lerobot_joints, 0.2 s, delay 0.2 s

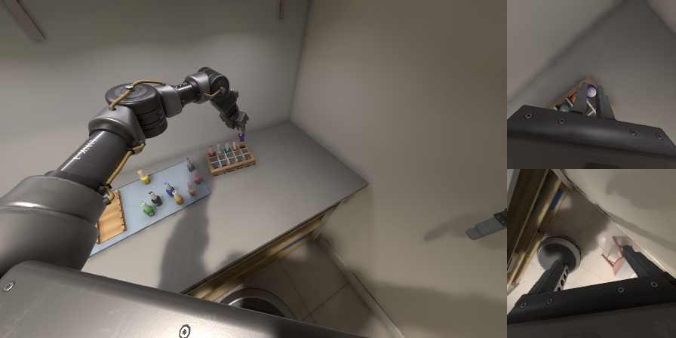R joints -15 116 12 120 -73 19 129, 364 -519 229, 0 0 -100, 0 -100 0, 110. L joints 92 17 -96 50 -58 -3 -74, 785 190 153, 47 -15 -87, -30 -95 0, 15. Torso joints 720. Base. Head 10 48. Camera 128 13 614, 66 12 -74, 17 -98 0
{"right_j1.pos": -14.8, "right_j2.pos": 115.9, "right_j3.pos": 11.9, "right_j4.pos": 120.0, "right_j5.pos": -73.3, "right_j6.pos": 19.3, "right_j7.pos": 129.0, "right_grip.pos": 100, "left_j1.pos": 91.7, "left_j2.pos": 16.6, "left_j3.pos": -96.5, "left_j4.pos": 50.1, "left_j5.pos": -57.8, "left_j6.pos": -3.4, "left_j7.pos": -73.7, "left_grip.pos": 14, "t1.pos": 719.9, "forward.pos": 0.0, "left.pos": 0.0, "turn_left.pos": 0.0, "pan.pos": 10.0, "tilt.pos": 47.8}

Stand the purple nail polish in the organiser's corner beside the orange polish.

{"right_j1.pos": -14.6, "right_j2.pos": 115.9, "right_j3.pos": 11.9, "right_j4.pos": 120.0, "right_j5.pos": -73.4, "right_j6.pos": 19.3, "right_j7.pos": 128.9, "right_grip.pos": 100, "left_j1.pos": 86.5, "left_j2.pos": 16.0, "left_j3.pos": -97.7, "left_j4.pos": 48.2, "left_j5.pos": -52.5, "left_j6.pos": -4.6, "left_j7.pos": -75.4, "left_grip.pos": 0, "t1.pos": 719.9, "forward.pos": 0.1, "left.pos": 0.0, "turn_left.pos": 0.0, "pan.pos": 10.0, "tilt.pos": 47.8}
